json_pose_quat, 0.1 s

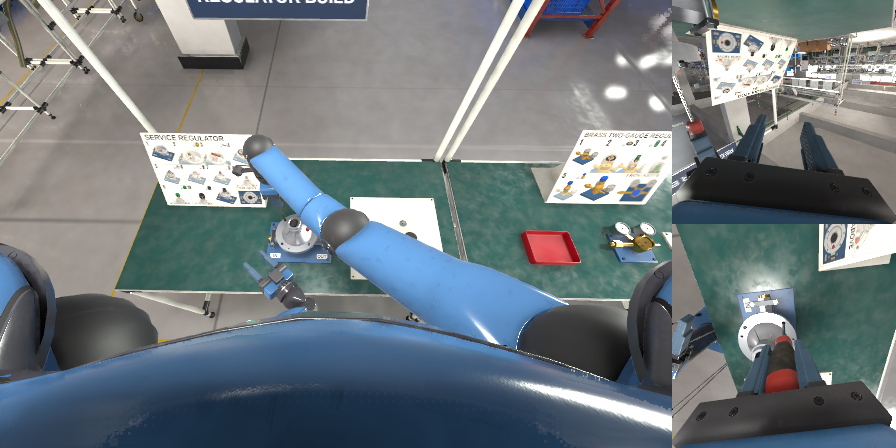R 534 197 236, 0 0 -100, 100 8 0, 30. L 346 257 176, 65 76 3, -75 63 22, 49. Base. Camera 92 1 942, 45 1 -89, 2 -100 0
{"right": {"position": [0.534, 0.197, 0.236], "rotation": [0.000, 0.679, 0.734, -0.003], "gripper": 0.030}, "left": {"position": [0.346, 0.257, 0.176], "rotation": [0.615, -0.222, 0.659, 0.372], "gripper": 0.049}, "base": [0.000, 0.000, 0.000]}

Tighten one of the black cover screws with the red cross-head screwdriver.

{"right": {"position": [0.534, 0.196, 0.232], "rotation": [-0.001, 0.825, 0.566, -0.003], "gripper": 0.001}, "left": {"position": [0.346, 0.258, 0.176]}}
